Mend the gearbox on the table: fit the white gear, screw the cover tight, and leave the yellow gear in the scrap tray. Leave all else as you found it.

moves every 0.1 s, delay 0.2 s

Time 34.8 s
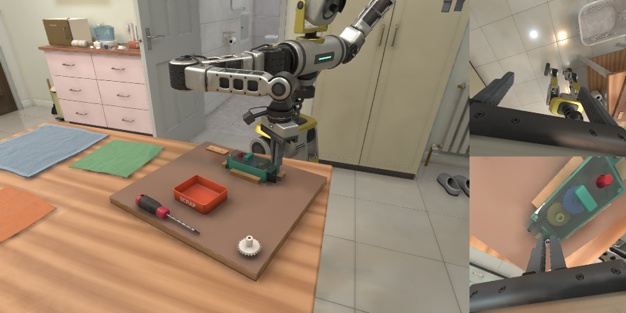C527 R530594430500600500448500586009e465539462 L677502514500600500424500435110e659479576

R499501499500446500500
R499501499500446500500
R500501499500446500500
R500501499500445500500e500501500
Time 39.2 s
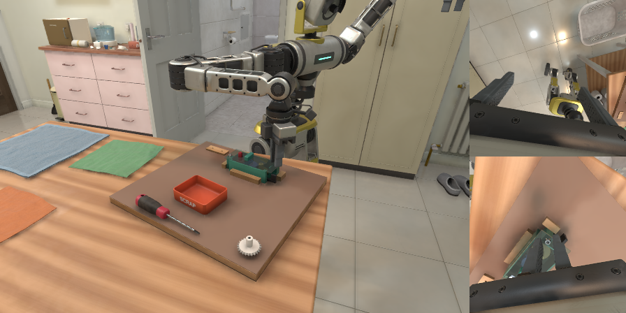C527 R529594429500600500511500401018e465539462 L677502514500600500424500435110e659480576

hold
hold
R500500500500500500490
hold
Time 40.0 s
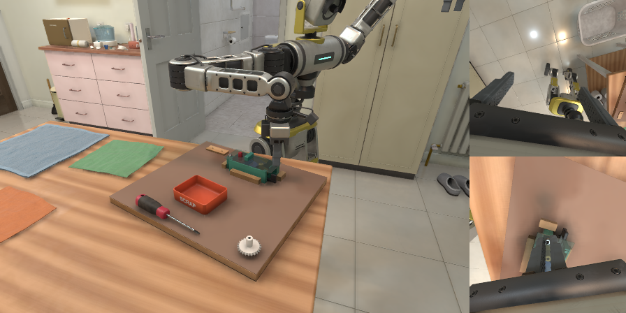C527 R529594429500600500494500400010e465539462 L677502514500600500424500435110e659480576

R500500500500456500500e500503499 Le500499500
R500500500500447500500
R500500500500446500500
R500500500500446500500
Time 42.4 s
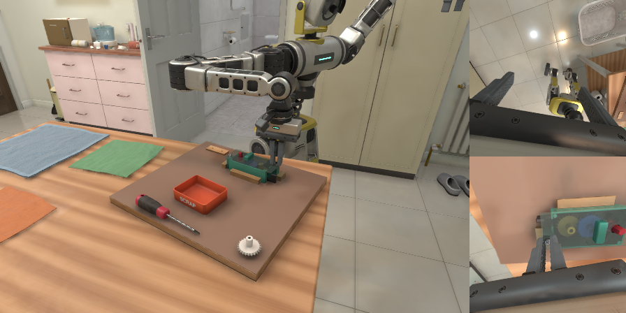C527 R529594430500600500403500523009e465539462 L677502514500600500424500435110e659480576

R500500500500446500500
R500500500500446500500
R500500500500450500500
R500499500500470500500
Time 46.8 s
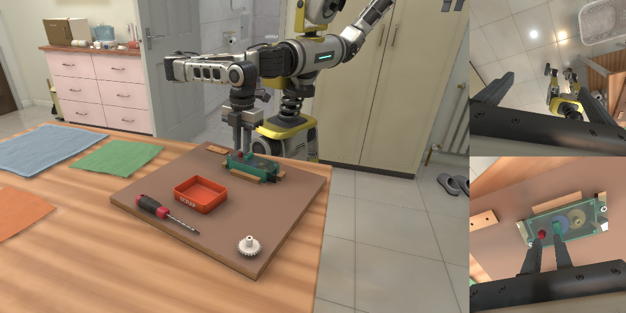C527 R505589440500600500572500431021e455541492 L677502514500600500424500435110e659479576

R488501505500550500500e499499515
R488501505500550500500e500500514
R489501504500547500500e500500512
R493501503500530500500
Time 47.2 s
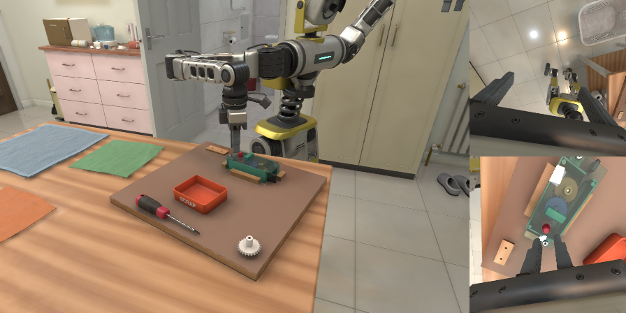C527 R500590442500600500507500400021e455541498 L677502514500600500424500435110e659479576

R498500501500511500500
hold
hold
R499506500501502500500
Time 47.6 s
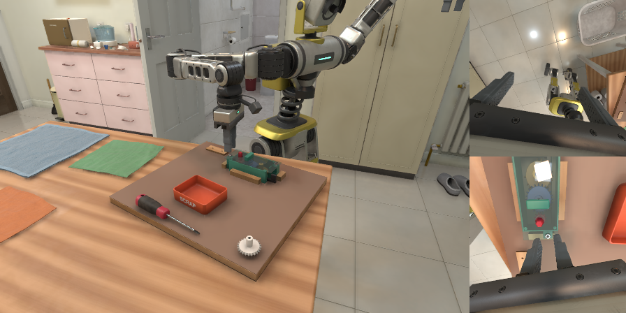C527 R497590443500600499462499408021e455540502 L677502514500600500424500435110e659480576

R499512500501503500500
R500513500500502500500
R500510500
R500505500
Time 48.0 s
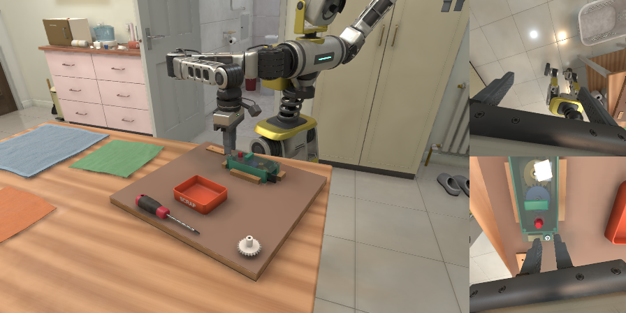C527 R497593443500600501460500409021e455540502 L677502514500600500424500435110e659480576

R500502500
hold
hold
R500500500500500500479
hold
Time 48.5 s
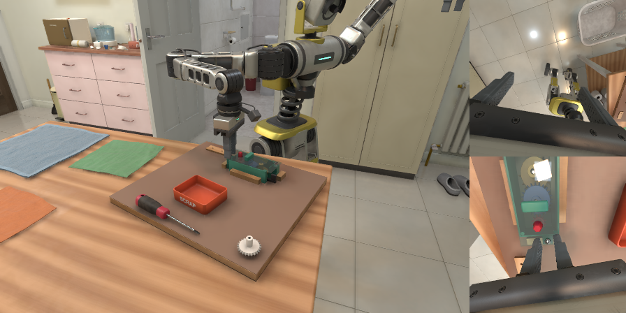C527 R497595443500600500459500409021e455540502 L677502514500600500424500435110e659480576

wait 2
R500501500
hold
R500501500500489500500e500504501
R500501500500468500500
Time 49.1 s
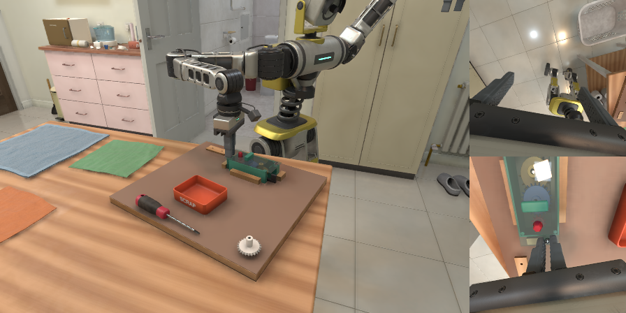C527 R497595443500600500459500409009e455540502 L677502514500600500424500435110e659480576

R500501500500452500500e500499500
R500501500500447500500
R500501500500446500500e500498500
R500501500500446500500e500500500
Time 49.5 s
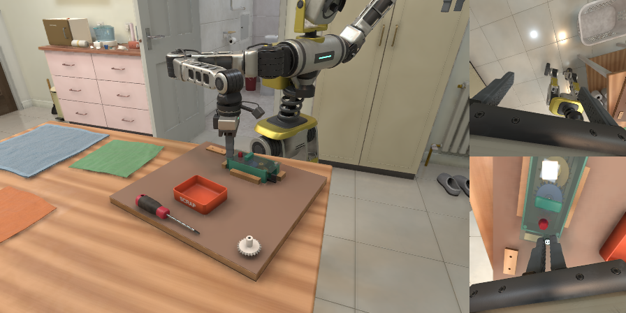C527 R497595443500600500508500400009e455540502 L677502514500600500424500435110e659479576

R500501500500446500500
R500501501500446500500e500498501
R500501501500446500500
R500501501500446500500e501500500
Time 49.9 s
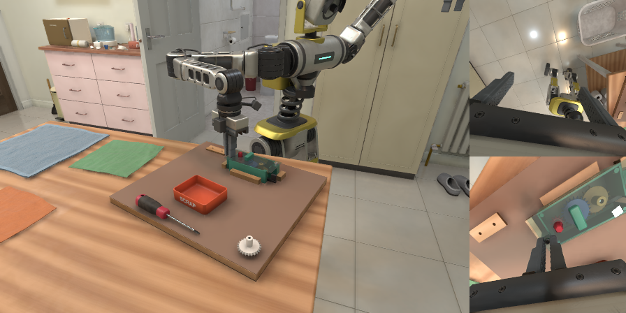C527 R497595443500600500570500428009e455540502 L677502514500600500424500435110e659479576

R500501501500446500500
R500501501500447500500e500499500
R499501501500447500500e501501500
R499500501501446501500
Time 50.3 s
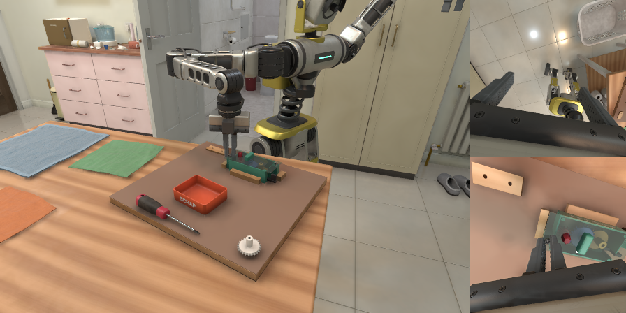C527 R497595443500600499600500509009e455539502 L677502514500600500424500435110e659479576

R499500501500446501500e501498499
R499500501500447500500
R499500501500447500500e501500500
R499500500500447501500
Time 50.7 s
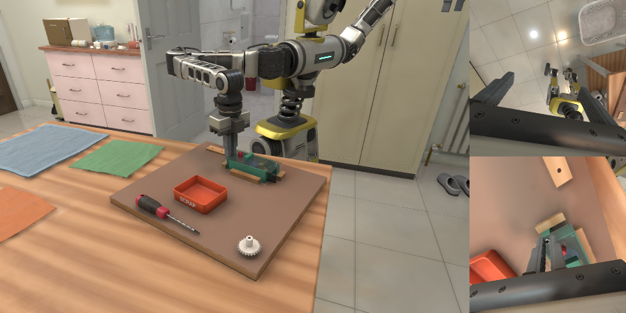C527 R497595443500600500571500570009e455539502 L677502514500600500424500435110e659479576

R498500500500446501500e501500499
R498500500500446500500
R498500500500447500500e499500500
R498500500500447501500
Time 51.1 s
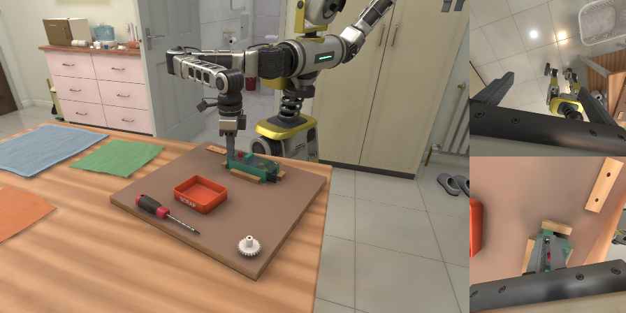C527 R497595443500600500500500600009e455538502 L677502514500600500424500435110e659479576

R499500500500447501500e499500499
R499500499500446501500
R499500499500446500500e499501500
R499500499500447500500
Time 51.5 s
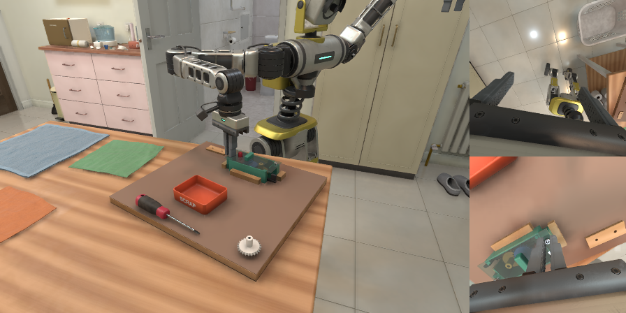C527 R497595443500600500423500564009e455538502 L677502514500600500424500435110e659479576

R499500499500447500500e499501501
R499500499499446500500
R499500499499458500500
R500500499500479500500
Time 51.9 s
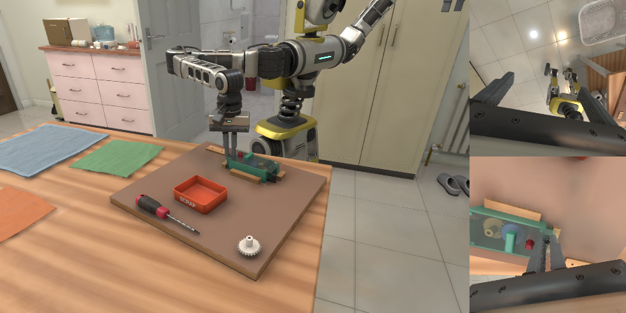C527 R497595443500600500400500500009e455538502 L677502514500600500424500435110e659479576

hold
hold
R500500500499501501510
R500500500499501501509
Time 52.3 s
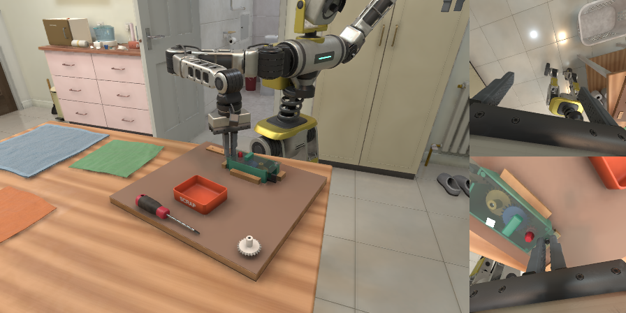C527 R497595443500600501407501462009e455537502 L677502514500600500424500435110e659479576

hold
hold
R500501500500504500500e500504499
R500501500500522500500e500504500
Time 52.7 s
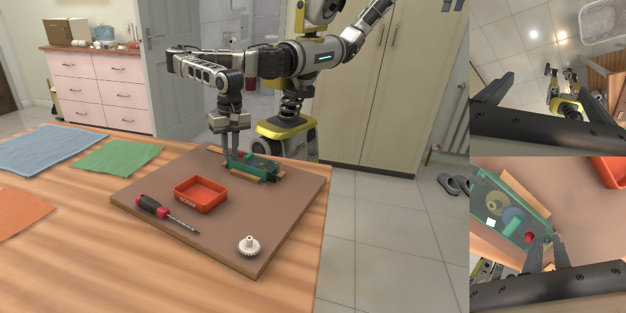C527 R497595443500600500407500463018e455537502 L677502514500600500424500435110e659479576

R500500500500542500500
R500499500500553500500e499501500
R500500500500555499500
R500500500500555499500e500502501
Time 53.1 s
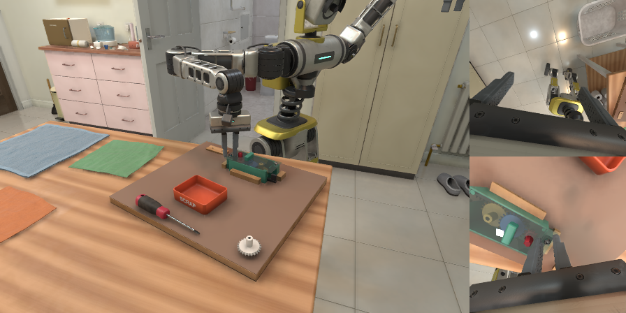C527 R497595443499600500400499503018e455538502 L677502514500600500424500435110e659479576

R500500500500555500500
R500500499500554500500e499501499
R500500500500554500500
R500500500500555500500e501504500
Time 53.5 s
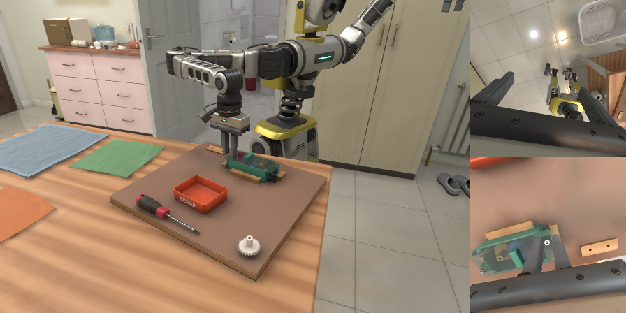C527 R497595443500600500426500568018e455538502 L677502514500600500424500435110e659479576

R500500500500555500500
R500500500500555500500e500501500
R500500500500555500500
R500500500500555500500e501502500
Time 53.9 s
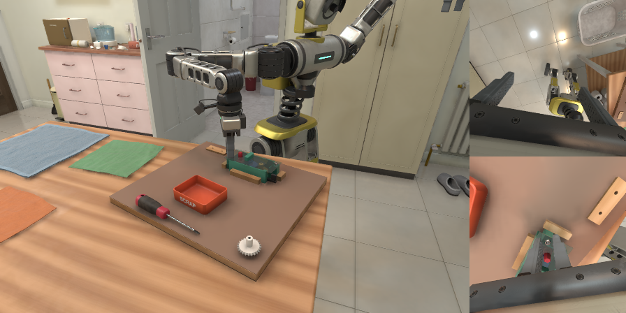C527 R497595443500600500508500600018e455538502 L677502514500600500424500435110e659479576

R500500500500555500500
R500500500500555500500e500501500
R500500500500554500500e500502501
R500500500500554500500
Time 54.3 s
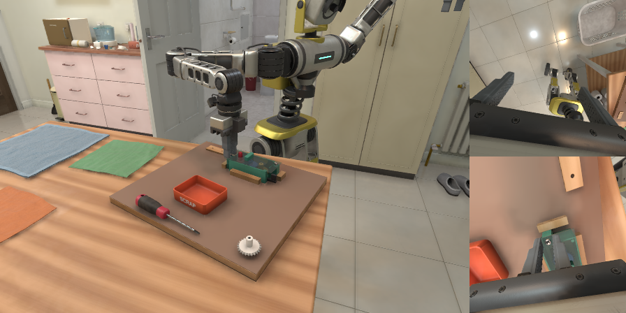C527 R497595443500600500571500571018e455539502 L677502514500600500424500435110e659479576

R500500500500555500500e500501500
R500500500500555500500
R500500500500555500500e501503499
R500500500500555500500
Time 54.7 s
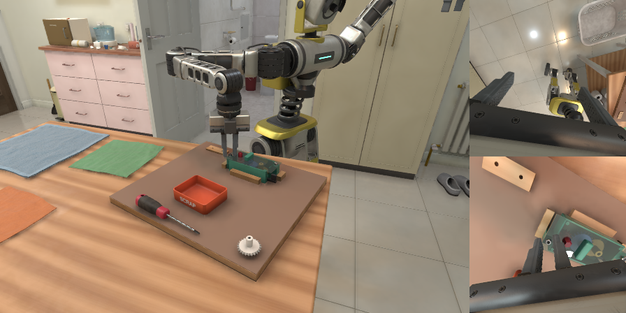C527 R497595443500600500599499488018e455539502 L677502514500600500424500435110e659480576

R500500500500555500500e500501500
R500500500500554500500e500502500
R500500500500554500500
R500500500500555500500e500501500
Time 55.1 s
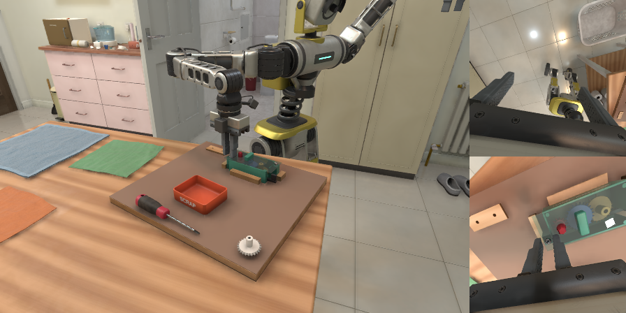C527 R497595443500600500560500420018e455540502 L677502514500600500424500435110e659480576

R500500500501555500500e500502498
R500500500501555500500e500502498
R500500500500551500500
R500500500500532500500e500501500
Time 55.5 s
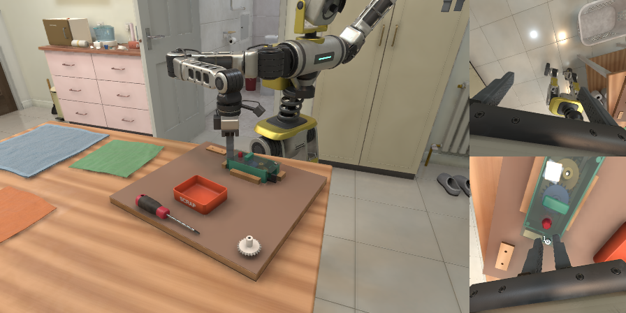C527 R497595443500600500494500400018e455540502 L677502514500600500424500435110e659480576

R500500500500512500500
hold
hold
R500500500500500500490
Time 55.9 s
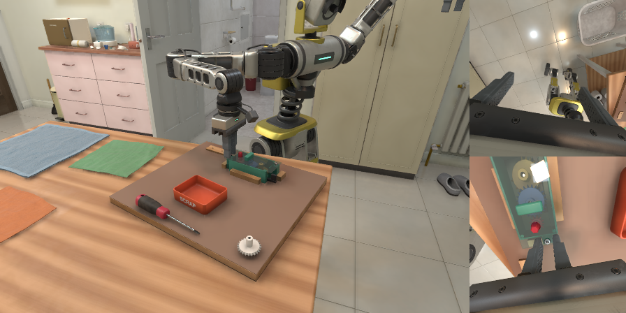C527 R497595443500600500448500415018e455540502 L677502514500600500424500435110e659480576

hold
R500500500
hold
R500500500500496500497
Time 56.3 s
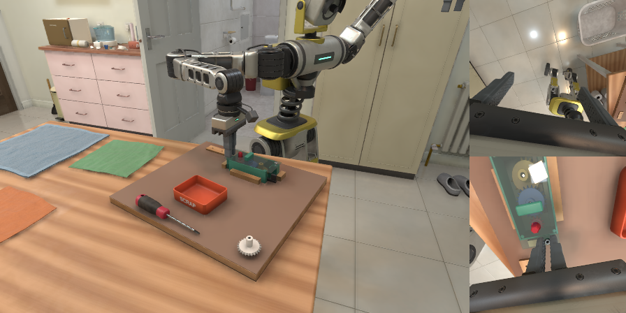C527 R497595443500600500447500415010e455540502 L677502514500600500424500435110e659480576

R500500500500478500506
R500500500500458500500e500502501
R500500500500447500500
R500500500500445500500e500499500
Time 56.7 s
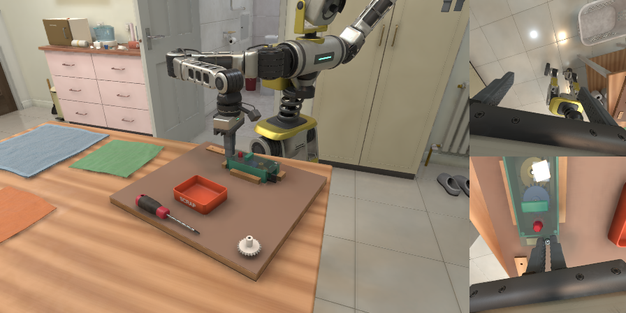C527 R497595443500600500467500406010e455540502 L677502514500600500424500435110e659480576

R500500500500445500500
R500500500500446500500e500499500
R500500501500446500500
R500500501500445500500e501500499
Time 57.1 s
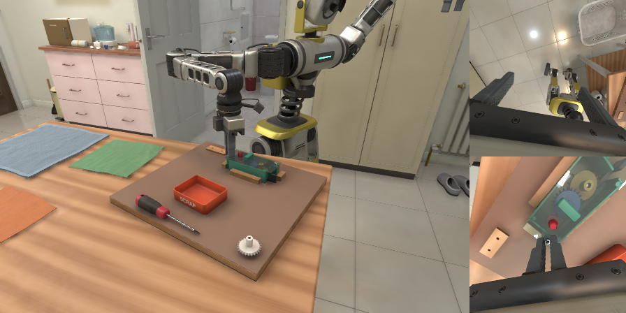C527 R497595443500600500545500411010e455540502 L677502514500600500424500435110e659479576

R500500501500445500500
R500500501500445501500e500501500
R500500501500445501500
R499500501501445500500e500500500
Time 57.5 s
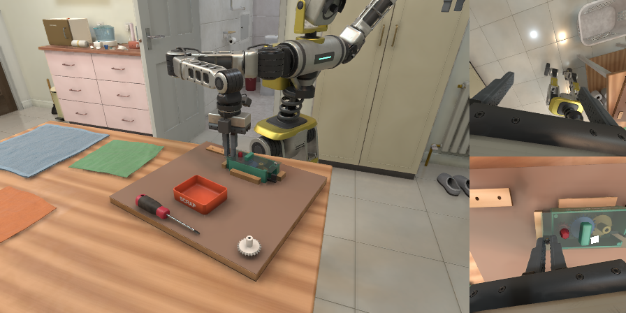C527 R497595443500600499598500480010e455539502 L677502514500600500424500435110e659480576

R499500501501446500500
R499500501500446500500e501500500
R499500501500445501500
R499500500500445501500e500500499
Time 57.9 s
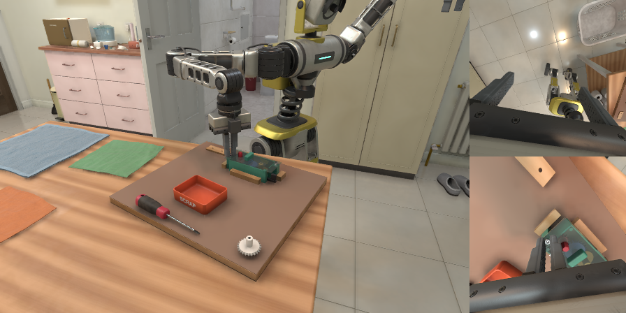C527 R497595443501600500582500557010e455539502 L677502514500600500424500435110e659479576

R499500500500446501500
R499500500500446500500e500501501
R499500500500445500500
R499500500500445500500e499499500
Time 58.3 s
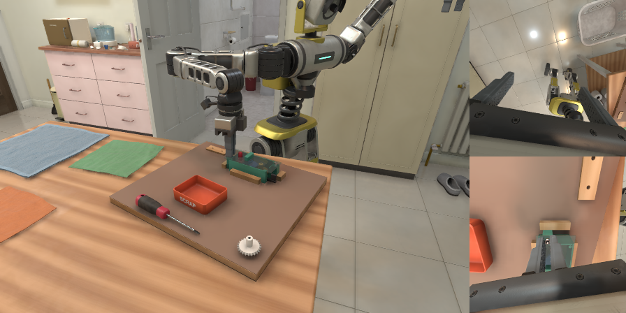C527 R497595443500600500516500599010e455538502 L677502514500600500424500435110e659479576

R499500500500445501500e500501500
R499500500500446501500
R499499500500446500500e500500500
R499499500500445500500
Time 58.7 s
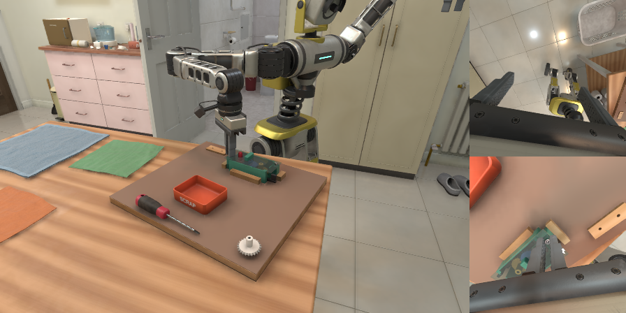C527 R497595443500600500448500586010e455539502 L677502514500600500424500435110e659479576

R499500500500445500500e500500500
R499500500500445501500
R499500500500445500500e500500499
R499500500500449500500
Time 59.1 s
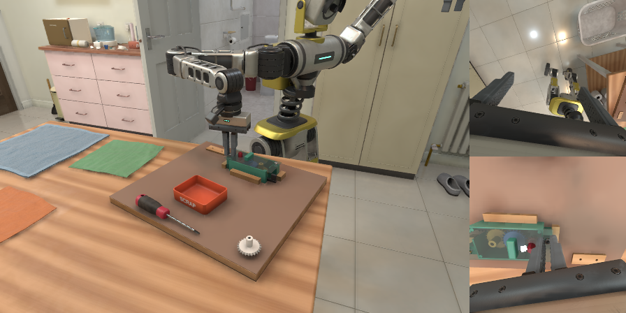C527 R497595443500600500401500512010e455538502 L677502514500600500424500435110e659479576

R500500500500468500500
hold
R500500500500498500500
hold
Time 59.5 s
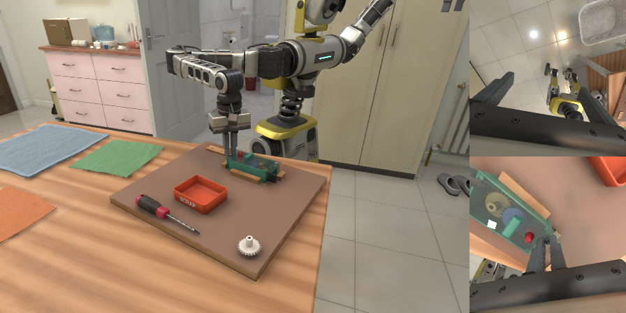C527 R497595443500600500406500465010e455537502 L677502514500600500424500435110e659479576

hold
R500500500500500500510
R500500500500500500508
hold
hold
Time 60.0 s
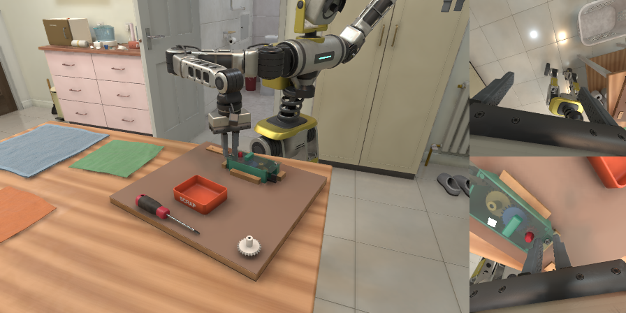C527 R497595443500600500407500464020e455537502 L677502514500600500424500435110e659479576

R500500500500504500500
R500500500500522500500e499504500
R500500500500543500500
R500500500500553500500e500502500
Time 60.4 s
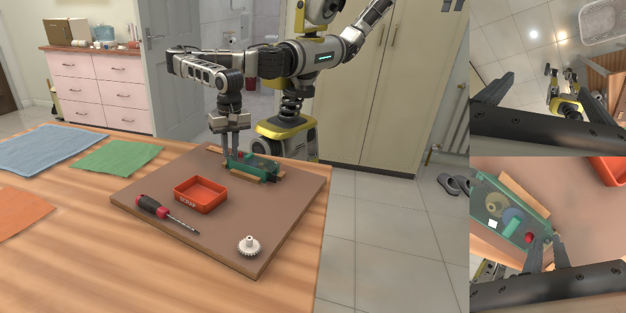C527 R497595443500600500405500470018e455537502 L677502514500600500424500435110e659479576

R500499500500554500500
R500500500500554500500e500501499
R500500500500555500500
R500500500500555500500e500501499
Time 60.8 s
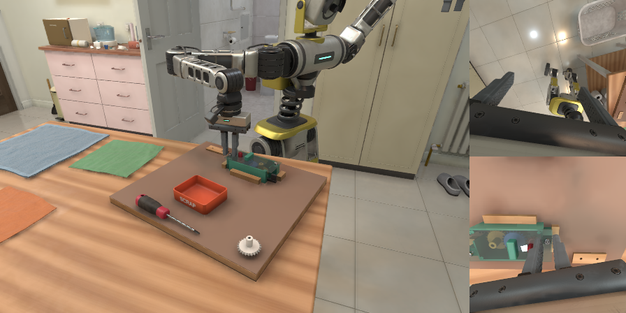C527 R497594443500600500410500543018e455538502 L677502514500600500424500435110e659479576

R500500500500555500500e500503500
R500500500500555500500
R500500500500555500500e499500500
R500500500500554500500e501501500
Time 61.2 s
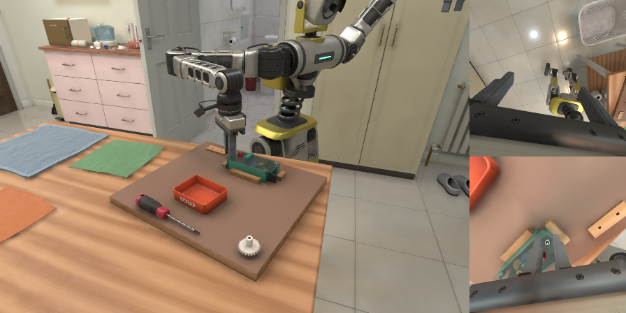C527 R497594443500600500479500598018e455538502 L677502514500600500424500435110e659479576

R500500500500554500500e500503501
R500500500500555500500
R500500500500555501500e500501499
R500500500500555501500
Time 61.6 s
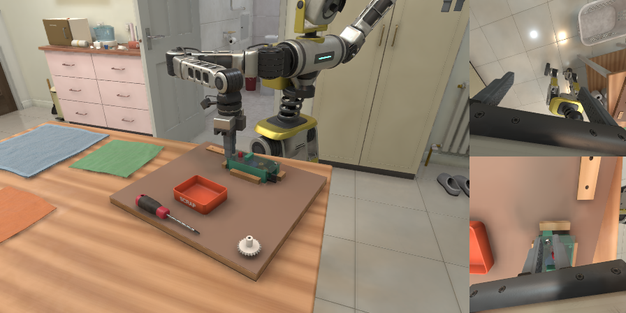C527 R497594443501600500556500583018e455539502 L677502514500600500424500435110e659479576

R500500500500554500500e500502501
R500500500500554500500
R500500500500555500500e500502500
R500500500500555500500
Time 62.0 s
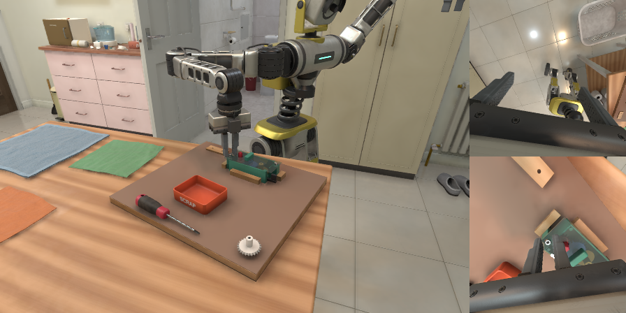C527 R497594443500600500598500518018e455539502 L677502514500600500424500435110e659479576

R500500500500555500500e500502501
R500500500500555500500
R500500500500554500500e500502501
R500500500500554500500
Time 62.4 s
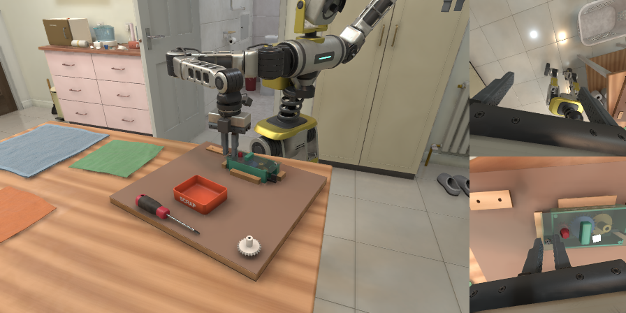C527 R497594443500600500586500449018e455539502 L677502514500600500424500435110e659479576

R500500500500555500500e500501500
R500500500500555500500e500502500
R500500500500555500500
R500500500500555500500e500501500
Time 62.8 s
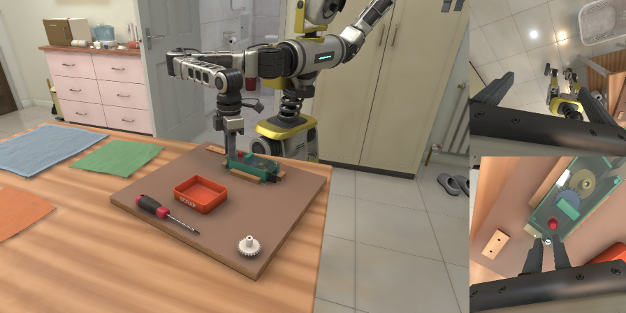C527 R497595443500600500523500403018e455539502 L677502514500600500424500435110e659479576

R500500500500551500500
R500500500500532500500
R500500500500512500500e501502499
hold
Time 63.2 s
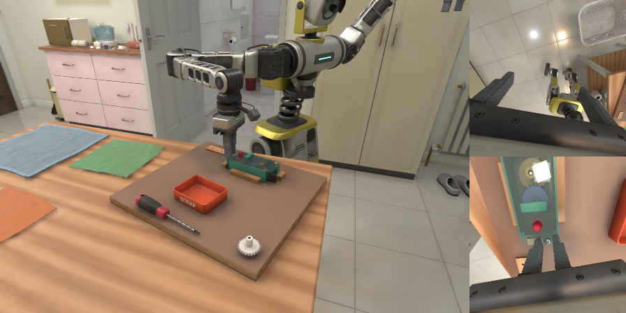C527 R497594443500600500449500414018e455539502 L677502514500600500424500435110e659480576

hold
R500500500500500500490
hold
R500500500500496500500
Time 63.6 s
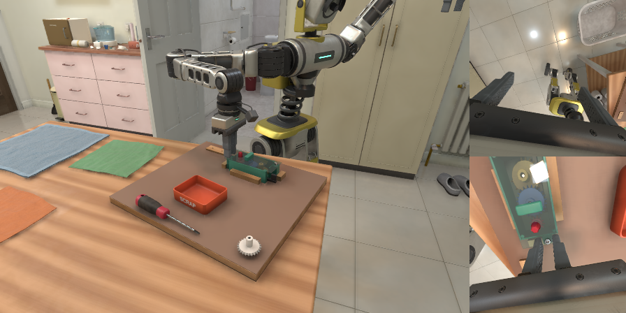C527 R497595443500600500447500415013e455540502 L677502514500600500424500435110e659479576

R500500500500477500500
R500500500500458500500e500500500
R500500500501448500500
R500500500501446500500e500500498
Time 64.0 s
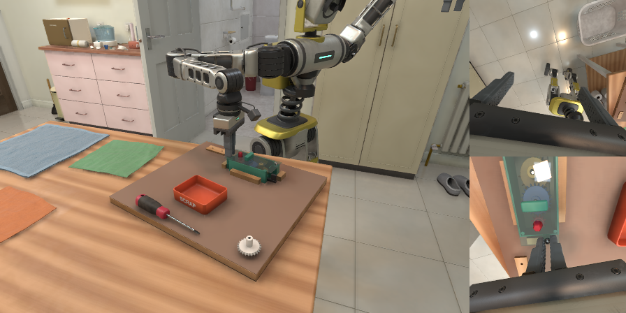C527 R497595443500600500467500406010e455540502 L677502514500600500424500435110e659479576

R500500500500446500500
R500500500500446500500e500502500
R500500500500445500500
R500500500500445500500e500500500
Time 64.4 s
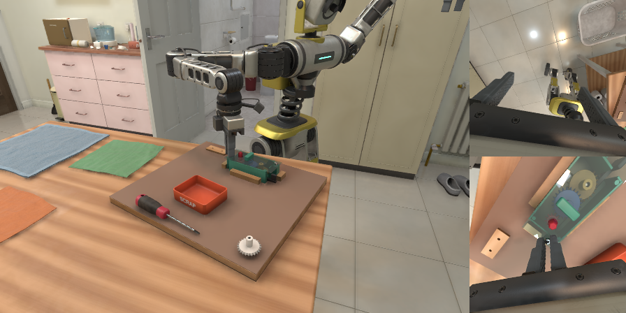C527 R497594443500600500552500415010e455540502 L677502514500600500424500435110e659479576

R500500500500446500500
R500500500500446500500e500501500
R500500501500446500500
R499500501500446500500e500499501
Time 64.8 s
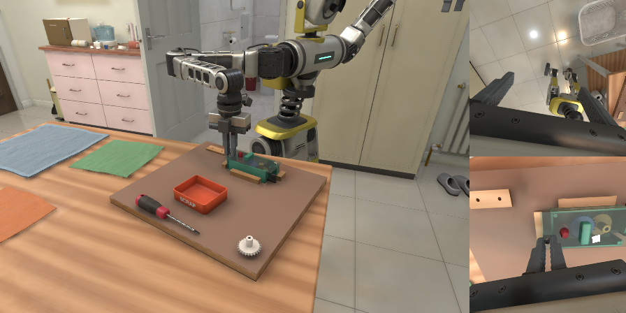C527 R497594443500600500595500469010e455539502 L677502514500600500424500435110e659479576

R499500501500446500500
R499500501500446500500e501500501
R499500501500446500500
R499500500500446500500e500500501
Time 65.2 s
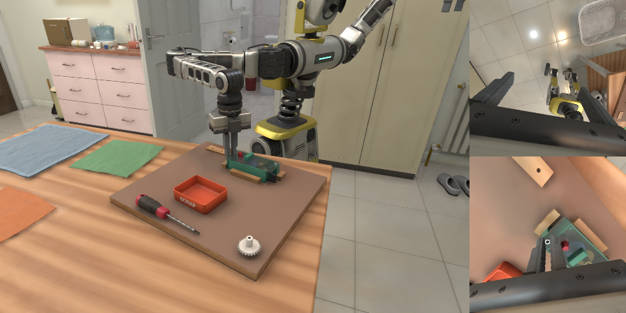C527 R497594443500600500584500555010e455539502 L677502514500600500424500435110e659479576

R499500500500446501500
R498500500500446501500e499499500
R498500500500446500500e500501500
R498500500500446500500
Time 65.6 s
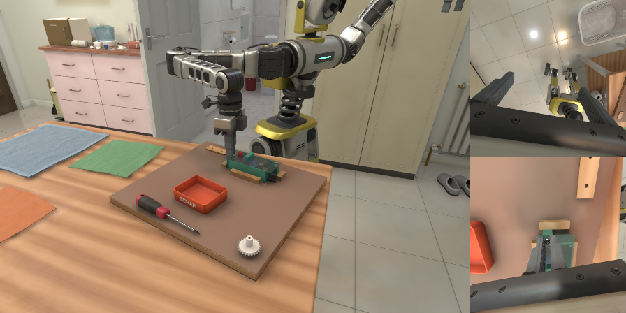C527 R497594443500600500529500596010e455538502 L677502514500600500424500435110e659479576

R498500500500446501500e499499500
R498500500500446501500
R499500500500446500500e500500499
R499500500500446500500
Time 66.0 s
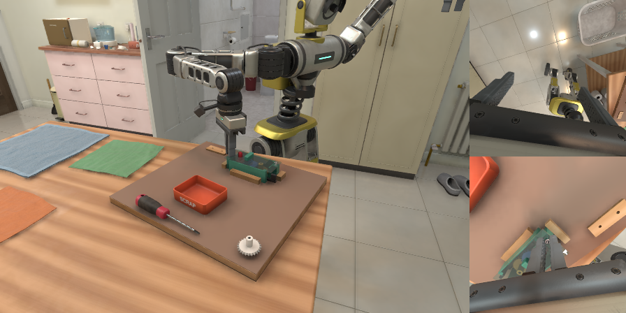C527 R497594443500600500443500582010e455538502 L677502514500600500424500435110e659479576

R499500499500446500500e499501500
R499500499500445501500
R499501499500445501500e500501500
R500501500500449500500
